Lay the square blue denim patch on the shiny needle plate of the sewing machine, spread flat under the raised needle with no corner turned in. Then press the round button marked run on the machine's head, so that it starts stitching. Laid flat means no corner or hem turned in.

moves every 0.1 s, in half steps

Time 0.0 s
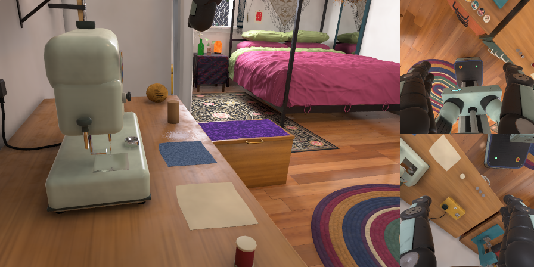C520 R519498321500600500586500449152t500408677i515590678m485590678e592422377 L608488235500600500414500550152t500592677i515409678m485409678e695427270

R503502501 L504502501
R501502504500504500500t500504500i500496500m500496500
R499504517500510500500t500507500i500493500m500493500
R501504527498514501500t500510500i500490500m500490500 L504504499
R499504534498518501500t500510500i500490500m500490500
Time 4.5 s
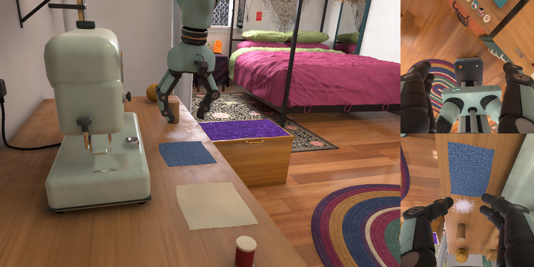C520 R492557435491598515404496472060t500458677i515540678m485540678e570434389 L608488235500600500414500550152t500592677i515409678m485409678e695427270

R498520507501512502500
hold
hold
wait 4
R506498498
hold
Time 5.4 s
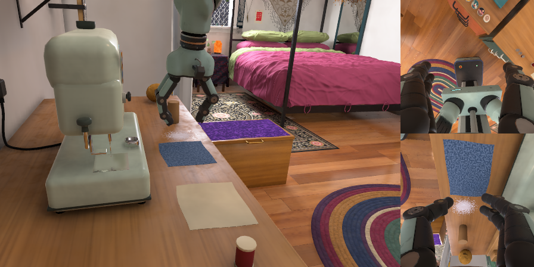C520 R492559436491598515403495475060t500458677i515540678m485540678e569435390 L608488235500600500414500550152t500592677i515409678m485409678e695427270

hold
hold
R500522500
R496542501502498499500
R495554504
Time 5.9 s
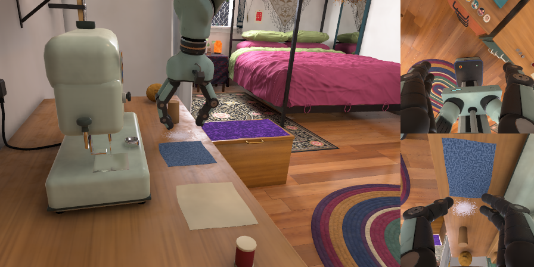C520 R491563436491598516403495475060t500458677i515540678m485540678e566437391 L608488235500600500414500550152t500592677i515409678m485409678e695427270

R494550502
R498542501
R500536500
R502530499
R504524499
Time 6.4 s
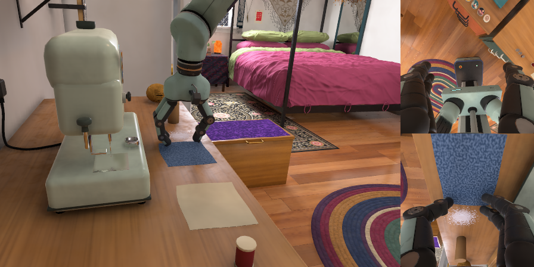C520 R490574437491598516403496475060t500458677i515540678m485540678e560442392 L608488235500600500414500550152t500592677i515409678m485409678e695427270

R504512499
hold
Rt500503500i500496500m500497500
Rt500505500i500495500m500495500
hold
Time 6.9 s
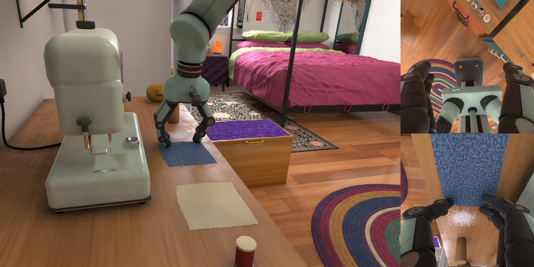C520 R490575437492598516403496475058t500459676i515540678m485538678e559442392 L608488235500600500414500550152t500592677i515409678m485409678e695427270

R501510497m500495500
Ri500495500m500495500
Rm500495500
Rt500505500i500495500m500495500
Ri500495500m500495500
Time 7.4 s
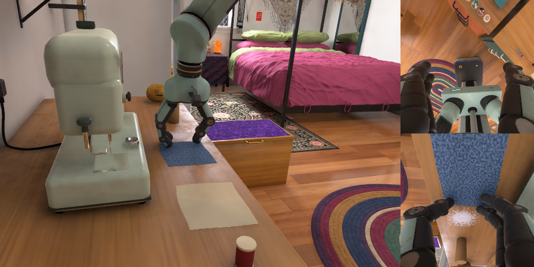C520 R490574437492598516403496475052t500460676i515537678m485531678e559442392 L608488235500600500414500550152t500592677i515409678m485409678e695427270

Rm500495500
Ri500495500m500495500
Rt500505500m500495500
Ri500495500m500495500
Ri500495500m500495500
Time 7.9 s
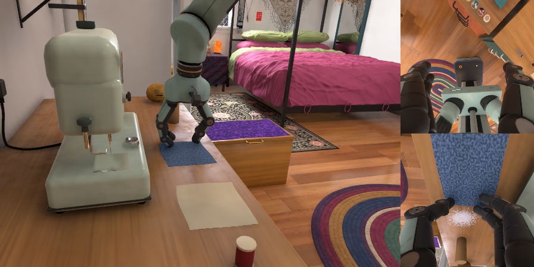C520 R490574437492598516403496475045t500461677i515534678m485524678e559442392 L608488235500600500414500550152t500592677i515409678m485409678e695427270

Rt500505500i500495500m500495500
Ri500495500m500495500
Rt500505500m500495500
Ri500495500m500495500
Rt500505500i500495500m500495500
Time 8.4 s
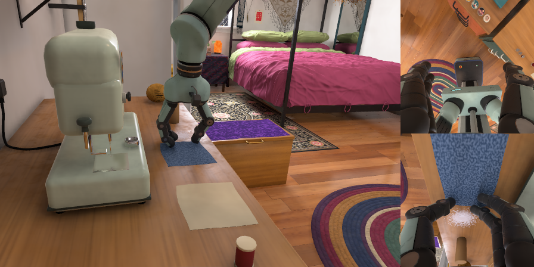C520 R490574437492598516403496475039t500463677i515531678m485517678e559442392 L608488235500600500414500550152t500592677i515409678m485409678e695427270

Rt500505500m500495500
Rt500505500i500495500m500495500
Rt500505500i500495500m500495500
Rt500505500i500495500m500495500
Rt500506500i500495500m500495500
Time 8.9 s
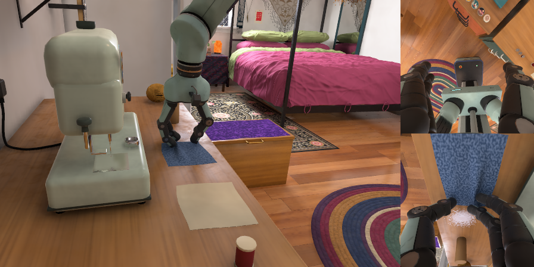C520 R490574437492598516403496475031t500465677i515528678m485510678e559442392 L608488235500600500414500550152t500592677i515409678m485409678e695427270

Ri500495500m500495500
Rt500506500i500495500m500495500
Rt500506500i500495500m500495500
Rt500506500i500495500
Rt500506500i500494500
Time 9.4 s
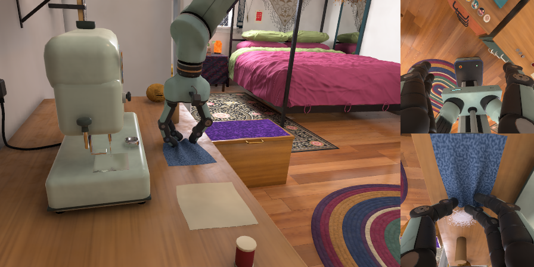C520 R490574437492598516403496475022t500469677i515524678m485503678e559442392 L608488235500600500414500550152t500592677i515409678m485409678e695427270

Rt500506500i500494500
Rt500507500i500494500
Rt500507500i500494500
Rt500507500i500494500
Rt500507500i500494500
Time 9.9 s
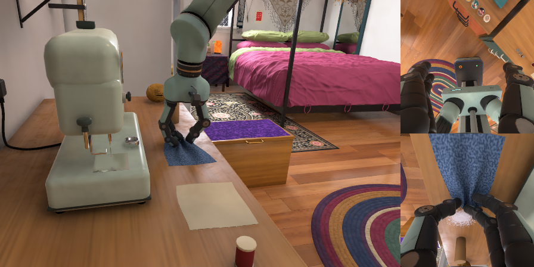C520 R490574437491598516403495475013t500476677i515520679m485502678e560442393 L608488235500600500414500550152t500592677i515409678m485409678e695427270

Rt500507499i500494499
Rt500507499i500493499
Rt500506500
Rt500505500
Rt500505500
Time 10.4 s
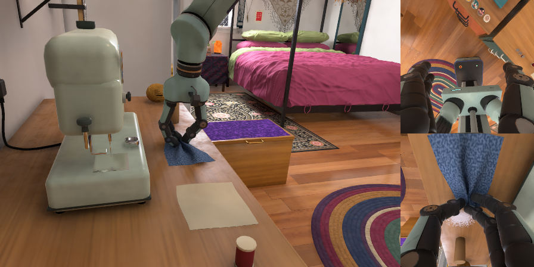C520 R490574437490598516403494475001t500486677i515516678m485503679e560442393 L608488235500600500413500550152t500592677i515409678m485409678e695427270

Rt500506499i500495500
hold
Rt500506499i500495500
Rt500503500
Rt500501500
Ri500495500
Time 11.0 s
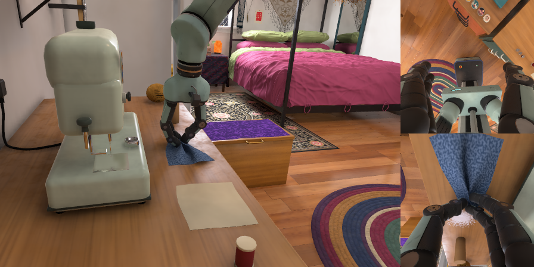C520 R489574437490598516403495475000t500489677i515513678m485505680e560442393 L608488235500600500414500550152t500592677i515409678m485409678e695427270

Rt500500499i500495500
Ri500495500
Ri500495500
Ri500495500
Ri500495500
Ri500494500
hold
Ri500494500
Ri500493499
Ri500493499
Ri500497499
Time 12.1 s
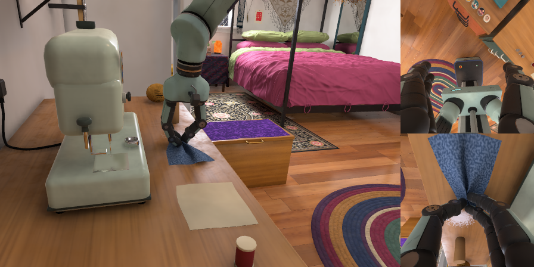C520 R489574437490598516403494475000t500488677i515508679m485505679e560442393 L608488235500600500414500550152t500592677i515409678m485409678e695427270

Rt500512495i500491496m500489495
Rt500522488i500483491m500481490
Rt500529483i500477488m500475486
Ri500479490
Rm500477487
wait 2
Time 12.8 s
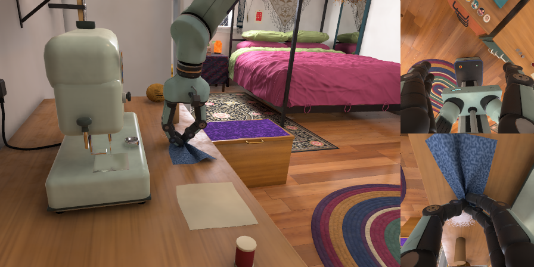C520 R490575437490598516403495475000t500491676i515506676m485502678e560442393 L608488235500600500414500550152t500592677i515409678m485409678e695427270

R508510499
R508508499499498498500
R508494498499494498500
R508478493500488500500
R505464490499482504500
R506458487497480505500t500523488i500483492m500481490
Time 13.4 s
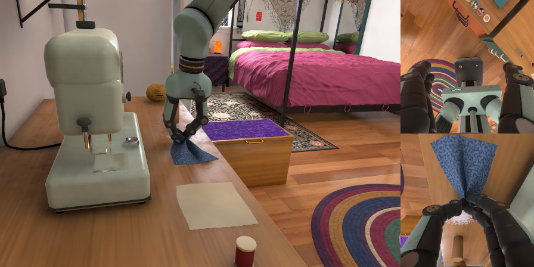C520 R491571436489598514406494467000t500491676i515506677m485502678e563440393 L608487235500600500414500550152t500592677i515409678m485409678e695427270

R506458485497478503500t500518491i500487494m500485492
R505460482495476504500t500512495i500491497m500489495
R506458475495474504500
R507458470495472504500t500514493i500490496m500488494
R506460467496470506500t500513494i500491496m500489494
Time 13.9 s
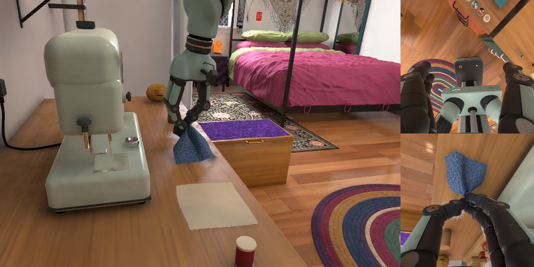C520 R491560430483598507416489447000t500490676i515506677m485503679e572433391 L608487235500600500414500550152t500592677i515409678m485409678e695427270

R506462462494468506500t500516492i500489495m500487493
R505464458493468504500t500518491i500487494m500484492
R505466452493466504500t500521489i500485493m500482491
R504470448494466506500
R501472447494466506500t500515492i500489495m500487493
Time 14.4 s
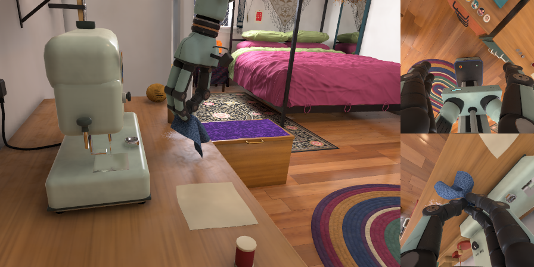C520 R492551418477597496436482425000t500490676i515506677m485503678e580428387 L608487235500600500414500550152t500592677i515409678m485409678e695427270

R501476445494464506500t500513494i500491496m500489494
R500482441494464506500
R498486442493466504500
R496488442493466504500
R492492444494464506500
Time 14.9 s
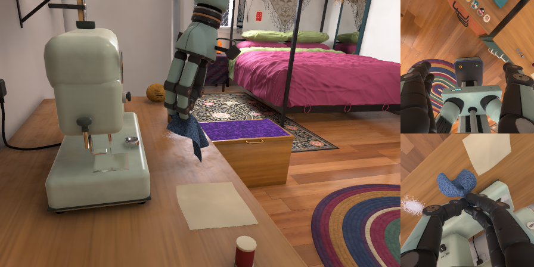C520 R491546403476596483464475410000t500490676i515506677m485503678e583427385 L608488235500600500414500550152t500592677i515409678m485409678e695427270

R490494444494466506500
R489498447494468506500
R488502449494468506500
R485504454494468506500
R484506459493470504500
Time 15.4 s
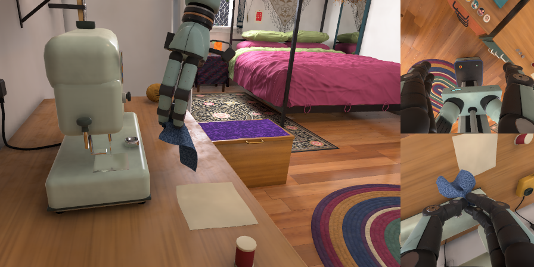C520 R487545389478593471494469405000t500490676i515506677m485503678e580428385 L608488235500600500414500550152t500592677i515409678m485409678e695427270

R482508464493472504500
R482510466496474506500
R482510472496478506500
R483508474495480504500e436550542
R483508480497482503500
